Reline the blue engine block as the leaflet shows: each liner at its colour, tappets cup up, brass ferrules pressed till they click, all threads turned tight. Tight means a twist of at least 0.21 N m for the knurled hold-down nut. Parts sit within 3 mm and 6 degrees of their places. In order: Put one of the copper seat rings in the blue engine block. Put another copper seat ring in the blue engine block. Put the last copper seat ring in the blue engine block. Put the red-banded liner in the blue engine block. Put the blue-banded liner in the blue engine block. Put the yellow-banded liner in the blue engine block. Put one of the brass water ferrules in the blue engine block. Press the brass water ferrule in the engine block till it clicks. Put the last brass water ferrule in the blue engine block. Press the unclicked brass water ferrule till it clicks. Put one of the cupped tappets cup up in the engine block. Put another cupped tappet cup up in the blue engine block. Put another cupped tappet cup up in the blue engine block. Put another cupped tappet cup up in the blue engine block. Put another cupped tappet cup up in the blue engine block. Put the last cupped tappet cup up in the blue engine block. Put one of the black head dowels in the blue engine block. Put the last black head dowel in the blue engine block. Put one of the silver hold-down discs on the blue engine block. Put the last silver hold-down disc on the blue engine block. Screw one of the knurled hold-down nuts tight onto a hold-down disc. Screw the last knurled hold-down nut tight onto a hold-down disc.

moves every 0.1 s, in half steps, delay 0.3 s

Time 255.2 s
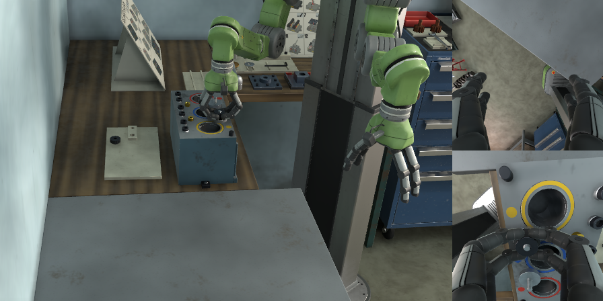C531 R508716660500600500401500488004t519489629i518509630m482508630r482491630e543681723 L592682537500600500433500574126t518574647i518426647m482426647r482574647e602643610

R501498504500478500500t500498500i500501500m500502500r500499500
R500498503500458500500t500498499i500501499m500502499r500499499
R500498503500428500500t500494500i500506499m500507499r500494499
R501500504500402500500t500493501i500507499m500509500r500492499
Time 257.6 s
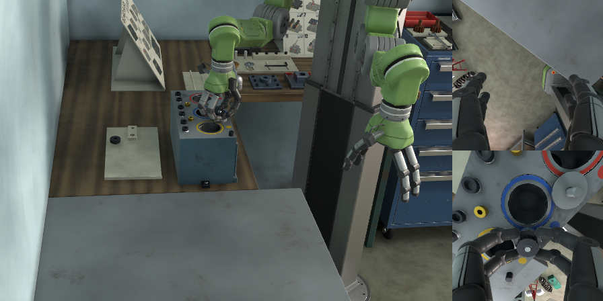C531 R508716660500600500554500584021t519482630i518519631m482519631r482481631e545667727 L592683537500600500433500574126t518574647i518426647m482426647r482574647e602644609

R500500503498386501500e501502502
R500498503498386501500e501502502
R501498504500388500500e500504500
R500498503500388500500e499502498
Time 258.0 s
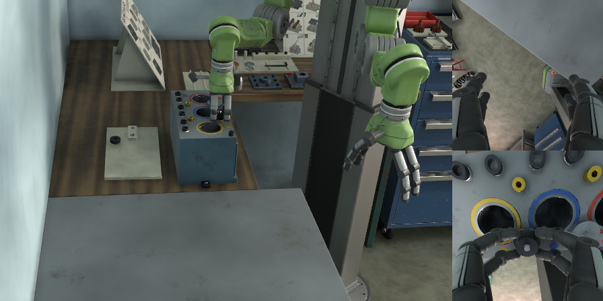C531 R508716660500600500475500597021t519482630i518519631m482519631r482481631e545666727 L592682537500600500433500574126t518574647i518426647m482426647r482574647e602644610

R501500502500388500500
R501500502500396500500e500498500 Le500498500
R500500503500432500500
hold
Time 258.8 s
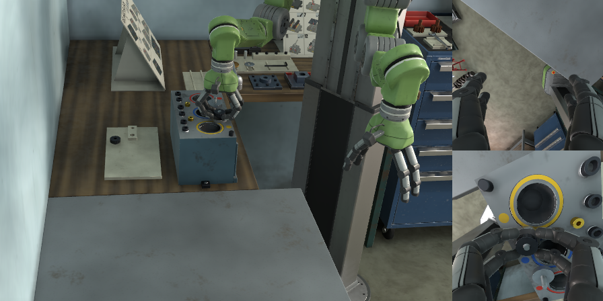C531 R508716660500600500402500519021t519482630i518519631m482519631r482481631e545666727 L592682537500600500433500574126t518574647i518426647m482426647r482574647e602644610

R503500503500504500500t500504500i500495500m500495500r500505500
R500500503500508500500t500503500i500495500m500495500r500505500
R500498503500528500500t500498500i500499500m500495500r500505500
R500498503500552500500m500495500r500505500
R500500503498580501500m500498500r500506500
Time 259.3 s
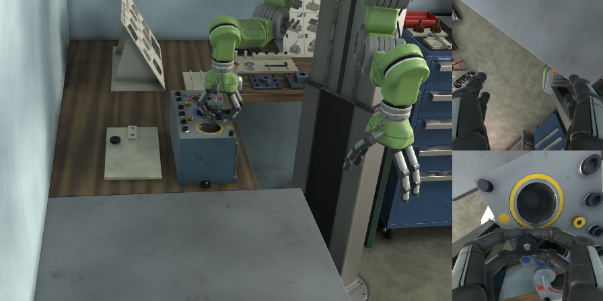C531 R508716660500600500403500522012t519486631i518514631m482513631r482486631e545666727 L592682537500600500433500574126t518574647i518426647m482426647r482574647e602644610

R500500503498600501500m500500499r500506499
R500498500500610500500r500506499
R497498500500614500500t500504499i500496498m500496498r500502498
R497500500500614500500t500507497i500491495m500492496r500506495
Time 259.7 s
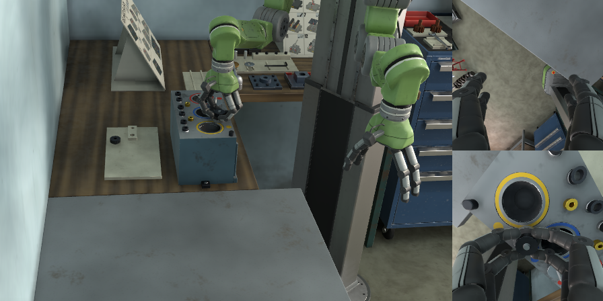C531 R508716660500600500427500569015t519483631i518514631m482510631r482491631e545669727 L592682537500600500433500574126t518574647i518426647m482426647r482574647e602644609

R496500501500612500500t500509496i500487493m500488494r500511492
R496498501500612500500t500508496i500487493m500489494r500512492
R495498504498614501500t500508496i500487493m500490495e498510494
R495498504498614501500r500511494
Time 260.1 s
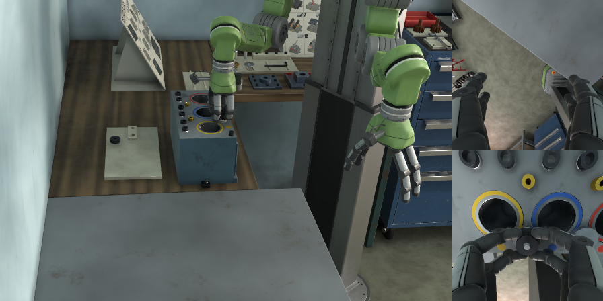C531 R509716660500600500501500600010t519486630i518512630m482507629r482493630e544674725 L592683537500600500433500574126t518574647i518426647m482426647r482574647e602644609

R495498504500612500500t500508496r500511493e499500498
R495496504499614498500e499494498
R495498504499614498500e500496500
R497498505500614500500e500500500
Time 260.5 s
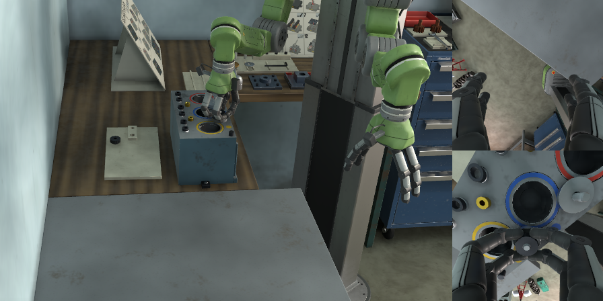C531 R509716660499600500574500568008t519487630i518511630m482506629r482494630e544676725 L592683537500600500433500574126t518574647i518426647m482426647r482574647e602643610

R497496505500612500500e500500500
R498498507498612501500e501498502
R498498507498614501500e501498502
R498498507499614498500
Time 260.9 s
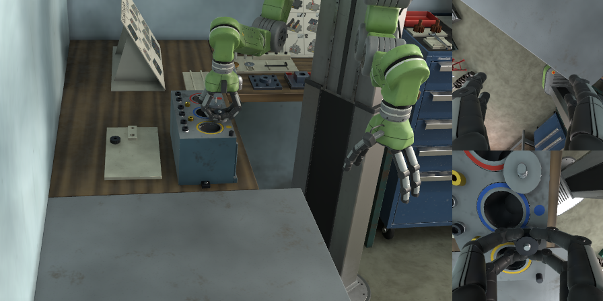C531 R508716659500600500600500492007t519488630i518511630m482506629r482494630e544676725 L592683537500600500433500574126t518574647i518426647m482426647r482574647e602643610

R499496508499614498500e500500500 Le499502498
R501496507500614500500e501496502
R501498507498606501500
R501498507498568501500t499508496i500487493m500488493r500511493
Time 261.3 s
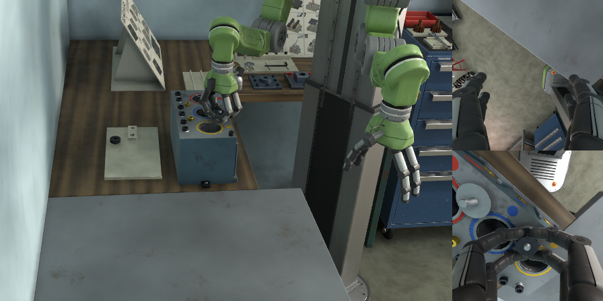C531 R508716659500600500562500421007t519488630i518511630m482507629r482495630e544676725 L592683537500600500433500574126t518574647i518426647m482426647r482574647e602643610

R500496506499528498500
hold
hold
Ri500489494m500487494
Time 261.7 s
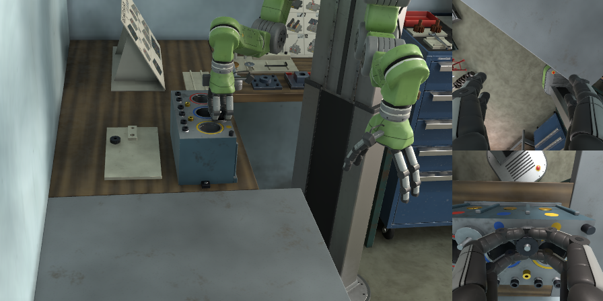C531 R508716660500600500517500401005t518488630i518509630m482508629r482496629e544677724 L592682537500600500433500574126t518574647i518426647m482426647r482574647e602644610

R500496506498502501500t500502499i500496497m500495497r500502497
Rt500492501i500509500m500510500r500487500
Rt500484502i500519501m500520501r500477501
R501496504500502500500t500483502i500519500m500521501r500475501
R501496504i500516500m500517501r500480501
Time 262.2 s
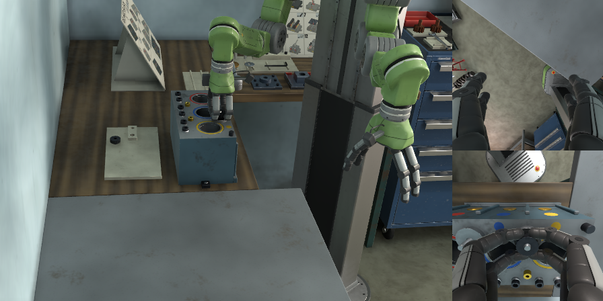C531 R508716660500600500517500402009t518486630i518511630m482509630r482494630e544677725 L592683537500600500433500574126t518574647i518426647m482426647r482574647e602644610

R501484504i500506500m500507500r500492500
R500472503t500499500r500499500
R495462497500490500500t500501499i500499500m500499500
R486462493500480500500t500502498
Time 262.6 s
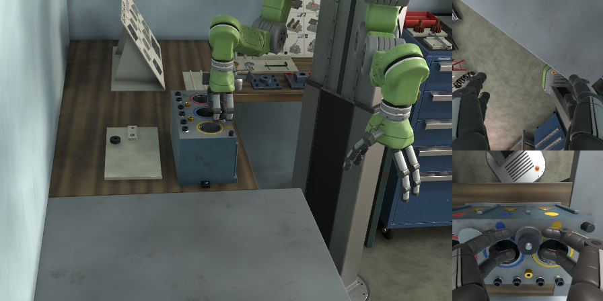C531 R508714660500600500516500401044t518470632i518530631m482530631r482469631e544676724 L592682537500600500433500574126t518574647i518426647m482426647r482574647e602644610

R475468490500470500500
R466478485500464500500
R459486483500462500500
R456490482500462500500
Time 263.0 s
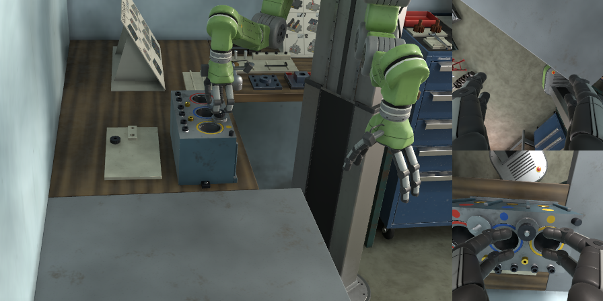C531 R505707658500600500529500404042t518471631i518530631m482529631r482471631e542671721 L592682537500600500433500574126t518574647i518426647m482426647r482574647e602644609

R456494485498462501500
R454498486498462501500
R454500489498462501500
R455502491500462503500
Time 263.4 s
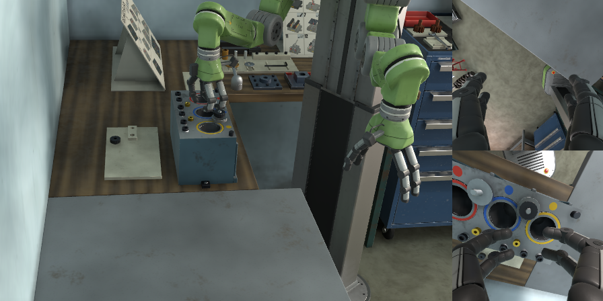C531 R496705654500600500555500416042t518471630i518530631m482529631r482471631e537667715 L592682537500600500433500574126t518574647i518426647m482426647r482574647e602644610

R454502492500462503500
R452504493498462501500
R452506496498462501500
R453508498500464500500
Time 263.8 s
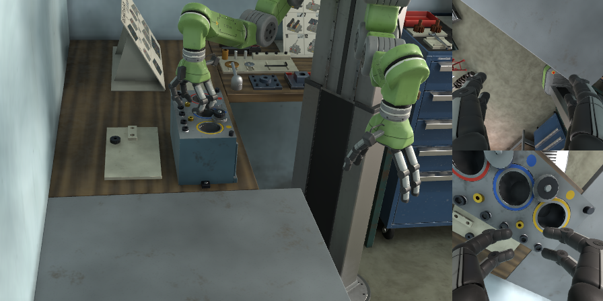C531 R486706651500600500576500435042t518471630i518530631m482529631r482471631e533665709 L592682537500600500433500574126t518574647i518426647m482426647r482574647e602644610

R453508501500464500500
R454508502498462501500
R454510505498462501500
R457510508500464503500
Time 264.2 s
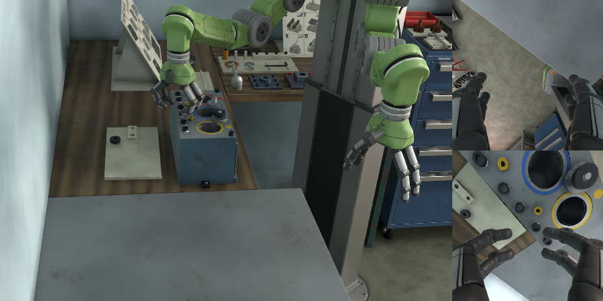C531 R476708650501600500591499458042t518471630i518530631m482529631r482471631e527664705 L592682537500600500433500574126t518574647i518426647m482426647r482574647e602644610

R474506506500478503500
hold
R500498503
hold
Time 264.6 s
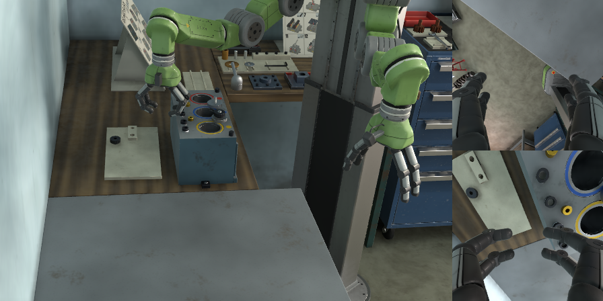C531 R468710651500600500598500481042t518471630i518530631m482529631r482471631e523663702 L592682537500600500433500574126t518574647i518426647m482426647r482574647e602644610

R498500504500498500500
R484506506500484500500
R465510509500470500500
R455514512500464500500
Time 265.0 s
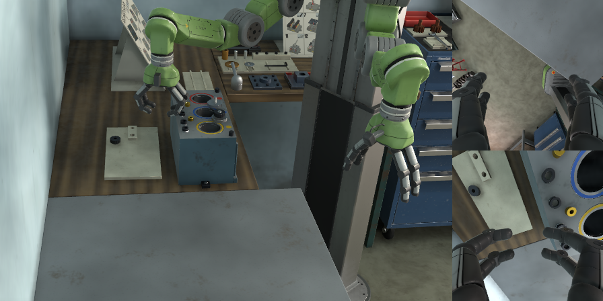C531 R468710651500600500598500482042t518471630i518530631m482529631r482471631e523663702 L592682537500600500433500574126t518574647i518426647m482426647r482574647e602644610

R455514518498462501500
R457514521498462501500
R460514521498462501500
R461516522500462500500
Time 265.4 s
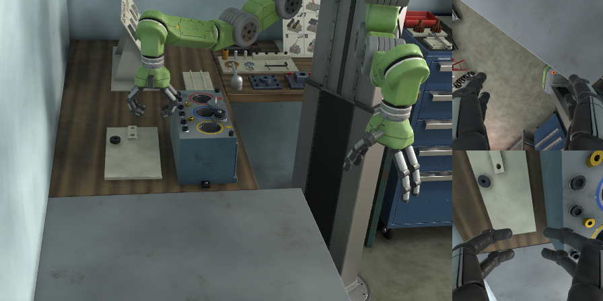C531 R459713653500600500600500506042t518471630i518530631m482529631r482471631e518663701 L592682537500600500433500574126t518574647i518426647m482426647r482574647e602644610

R463516524500462500500
R462516527500462503500
R464520528500462503500
R465520530498462501500
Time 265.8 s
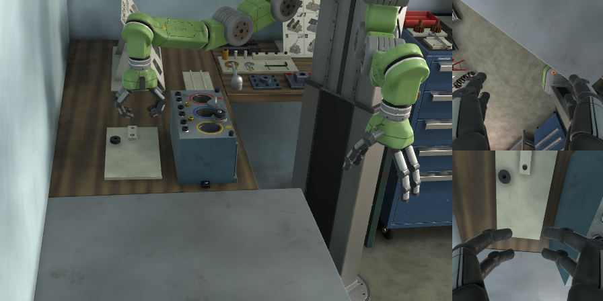C531 R451716657501600500594499534042t518471630i518530631m482529631r482471631e513662700 L592682537500600500433500574126t518574647i518426647m482426647r482574647e602644610

R468520530498462501500
R470522533501462502500
R473520533501462502500
R475524532498462501500
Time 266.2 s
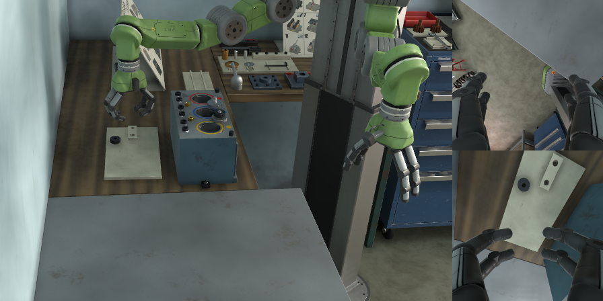C531 R443721662500600500581500559042t518471630i518530631m482529631r482471631e510662701 L592682537500600500433500574126t518574647i518426647m482426647r482574647e602644610

R475526532498464501500
R477528535501464502500
R480528533501462502500
R482532531498462501500
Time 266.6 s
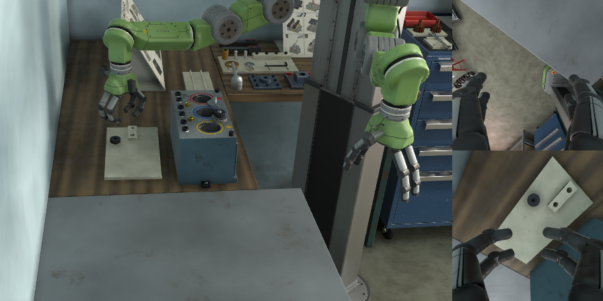C531 R437726669500600500562500579042t518471630i518530631m482529631r482471631e506662703 L592682537500600500433500574126t518574647i518426647m482426647r482574647e602644610

R485536529498462501500
R489538528500462500500
R491538521501462502500
R494544518500462503500
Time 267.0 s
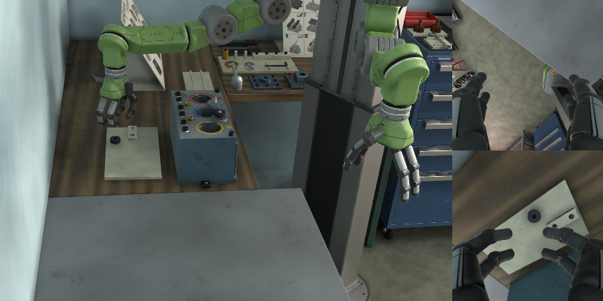C531 R433733675500600500537500593042t518471630i518530631m482529631r482471631e504663704 L592682537500600500433500574126t518574647i518426647m482426647r482574647e602644610

R496544514498464501500
R498540510500468500500
R500534506500472500500
R500520503500482503500
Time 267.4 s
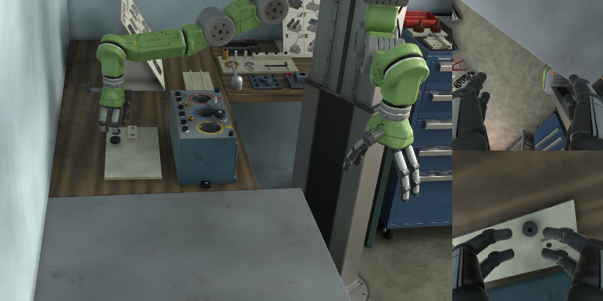C531 R431742679500600500510500599042t518471630i518530631m482529631r482471631e502665705 L592682537500600500433500574126t518574647i518426647m482426647r482574647e602644610

hold
hold
hold
hold
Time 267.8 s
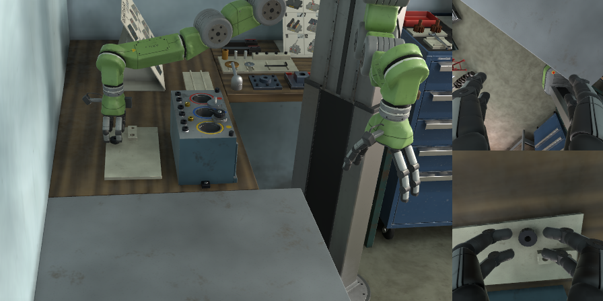C531 R431747679500600500497500600042t518471630i518530631m482529631r482471631e502666705 L592682537500600500433500574126t518574647i518426647m482426647r482574647e602644610

hold
R501506502499500498500
R501514502
R503520503
R503522503
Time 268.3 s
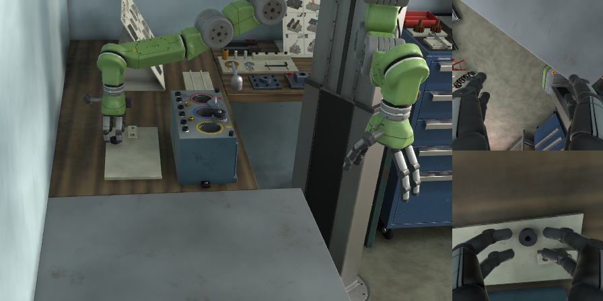C531 R431747679499600500497500600042t518471630i518530631m482529631r482471631e501666705 L592682537500600500433500574126t518574647i518426647m482426647r482574647e602644610

R501518502
R503512500
R500504500
hold
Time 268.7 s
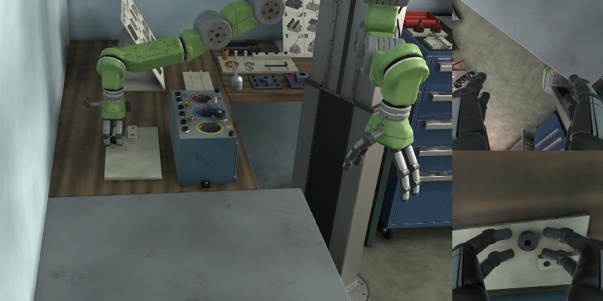C531 R431752679500600500497500600042t518471630i518530631m482529631r482471631e501667705 L592682537500600500433500574126t518574647i518426647m482426647r482574647e602644610

hold
hold
Rt500505500i500495500m500495500r500505500
hold
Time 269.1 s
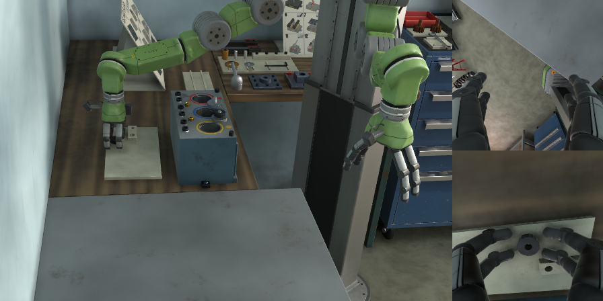C531 R431753679500600499497501600042t518471630i518530631m482529631r482471631e500668705 L592682537500600500433500574126t518574647i518426647m482426647r482574647e602644610

Ri500495500m500495500r500505500
Rt500502500i500495500m500495500r500505500
Rt500502500i500495500m500495500r500505500
Ri500495500m500495500r500505500
Rt500503500i500495500m500495500r500505500
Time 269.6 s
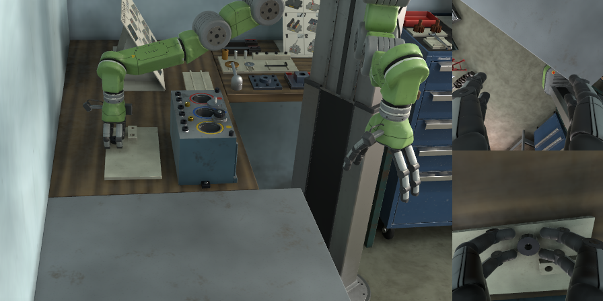C531 R431753679500600499497501600032t518476630i518524631m482524631r482476631e500668705 L592682537500600500433500574126t518574647i518426647m482426647r482574647e602644610

Rt500503500i500495500m500495500r500505500
Rt500504500i500495500m500495500r500505500
Rt500504500i500495500m500495500r500505500
Rt500504500i500495500m500495500r500505500
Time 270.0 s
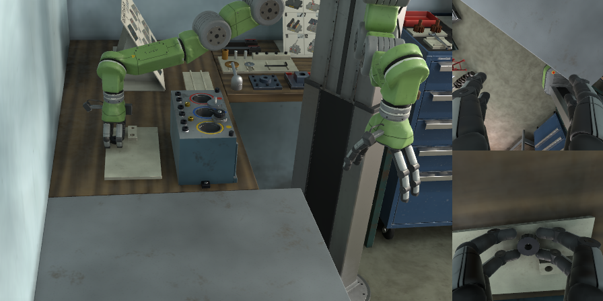C531 R431753679500600499497501600023t518479631i518518631m482518631r482482631e500668705 L592682537500600500433500574126t518574647i518426647m482426647r482574647e602644610

Rt500504500i500495500m500495500r500505500
Rt500504500i500495500m500495500r500505500
Rt500504500i500495500m500499500r500505500
Rt500502500i500494500r500506500
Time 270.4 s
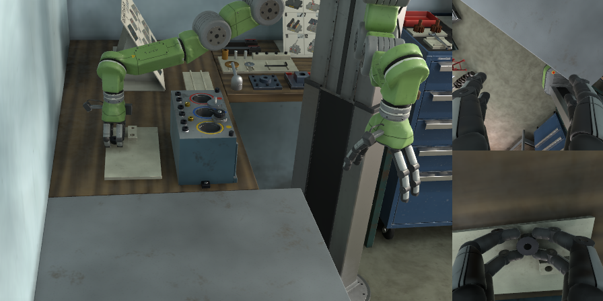C531 R431753679500600499497501600013t518484631i518513631m482513631r482487631e500668705 L592682537500600500433500574126t518574647i518426647m482426647r482574647e602644610

Rt500499500i500494499m500501499r500506499
Ri500493499r500507499
Rt500502499i500496497m500497498r500504497
Rt500506498i500492495m500492497r500508495
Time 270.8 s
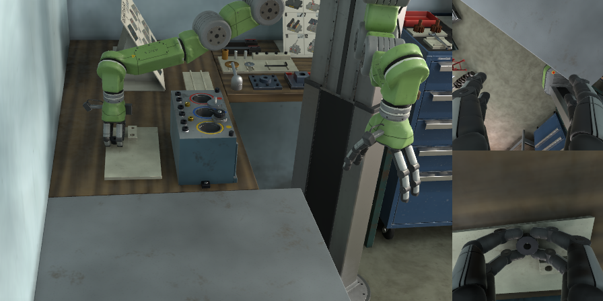C531 R431753679500600499497501600009t518486631i518511632m482512631r482490632e500668705 L592682537500600500433500574126t518574647i518426647m482426647r482574647e602644610

Rt500508496i500489492m500489494r500511492
R501492502t500507496i500488492m500489494r500513492
R503478500i500487493
R506462492500496500500i500489494m500491496r500512494
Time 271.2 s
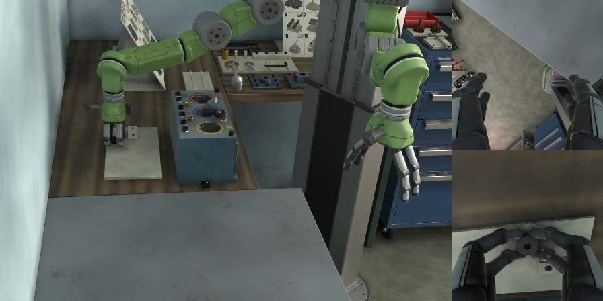C531 R431753679500600499497501600006t518488630i518510631m482510630r482490631e500668705 L592682537500600500433500574126t518574647i518426647m482426647r482574647e602644610

R515450474500488500500
R525440455500482500500t500506497
R536434438502478499500
R545432430502476499500
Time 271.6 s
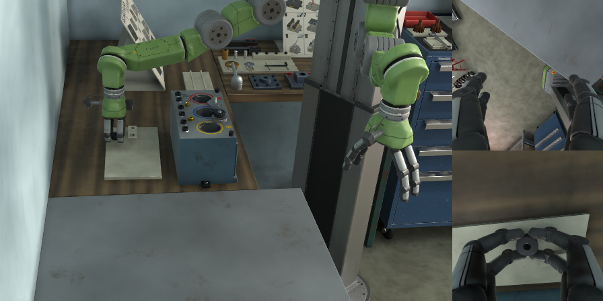C531 R432746677500600499493501600005t518488630i518509631m482509630r482491631e503666704 L592682537500600500433500574126t518574647i518426647m482426647r482574647e602644610

R552432429500476500500
R559434434499476498500
R567436440500476497500
R575436449500474497500
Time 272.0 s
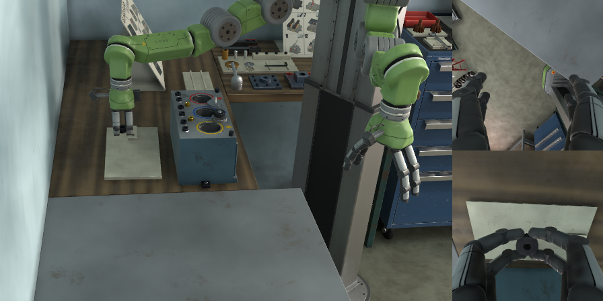C531 R441732663499600500477500597005t518488630i518509631m482509630r482491631e509663701 L592682537500600500433500574126t518574647i518426647m482426647r482574647e602644610

R583438458500474497500
R590440476499476498500
R596446492499476498500e554500523
R598454513500474497500e557516533
